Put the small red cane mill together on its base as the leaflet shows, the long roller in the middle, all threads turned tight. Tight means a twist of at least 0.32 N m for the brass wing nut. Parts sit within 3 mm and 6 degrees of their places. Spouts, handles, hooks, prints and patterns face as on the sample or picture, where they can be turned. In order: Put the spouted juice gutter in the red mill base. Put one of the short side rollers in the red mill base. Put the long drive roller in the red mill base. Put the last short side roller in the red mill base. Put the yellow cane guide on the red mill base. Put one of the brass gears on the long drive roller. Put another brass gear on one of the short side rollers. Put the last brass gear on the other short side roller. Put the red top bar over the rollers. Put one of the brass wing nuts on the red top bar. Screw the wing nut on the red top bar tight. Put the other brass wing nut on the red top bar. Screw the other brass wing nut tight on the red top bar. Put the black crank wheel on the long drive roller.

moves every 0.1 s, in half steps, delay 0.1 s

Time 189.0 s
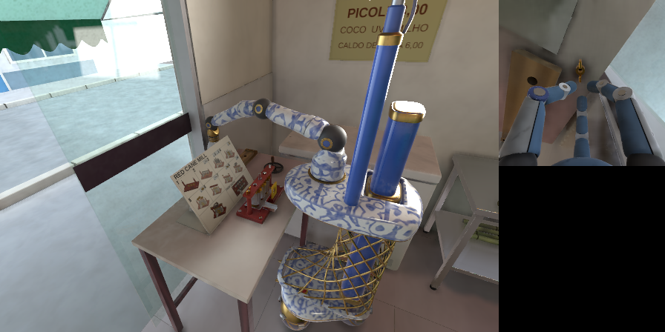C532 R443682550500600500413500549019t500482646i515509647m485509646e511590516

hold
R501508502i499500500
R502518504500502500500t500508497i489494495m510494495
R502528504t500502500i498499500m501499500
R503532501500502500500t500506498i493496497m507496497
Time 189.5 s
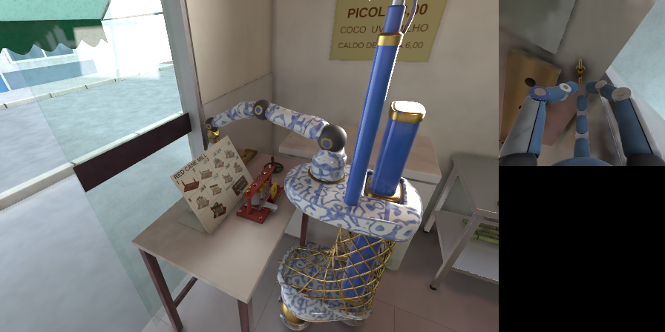C532 R443684550500600500413500549010t500486645i511506645m489507645e511592516

R503530501t500514493i483490489m517490489
R500524500t500501500i498499500m501499500
R500518500t500495503i507504504m494504504
R499516498t500492504i507504504
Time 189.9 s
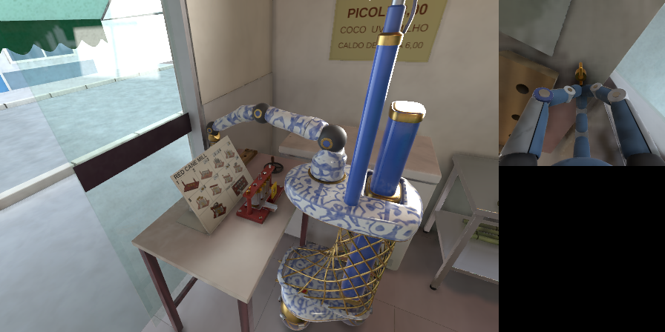C532 R443690551500600500413500550000t500491643i506504643m493504643e511596516

R500514496t500491505i508504504
R500512496t500490505i506503503m498501501
Rt500498501i502501500
R500498500t500502499
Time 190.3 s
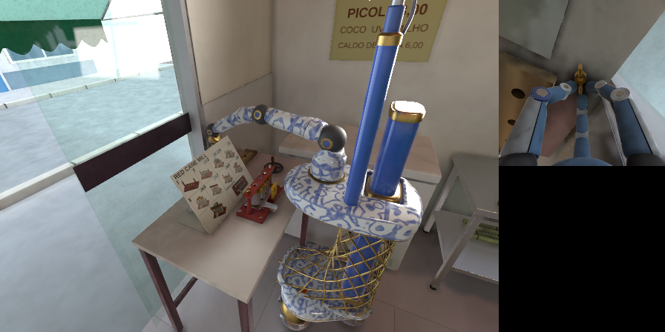C532 R443692550500600500413500550016t500482648i514508647m488507646e510597516

Ri499499499
hold
hold
Rt500505500i496498500m504498500
hold
